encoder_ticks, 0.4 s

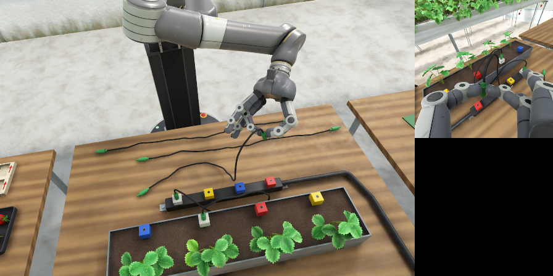R joints 22 81 75 110 96 -139 98, 687 121 1056, 69 -53 -49, -67 -72 -18, 6, tips 0 -16 157, 30 91 178, 0 13 160, -30 91 178. Torso joints 873. Base. Camera 1091 -137 1621, -61 15 -78, 30 95 -5
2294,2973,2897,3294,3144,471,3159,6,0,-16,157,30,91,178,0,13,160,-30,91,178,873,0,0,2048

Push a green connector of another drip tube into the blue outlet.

2331,3023,2755,3315,2897,486,3098,0,0,-3,149,30,94,177,0,-9,146,-30,94,177,874,0,0,2048
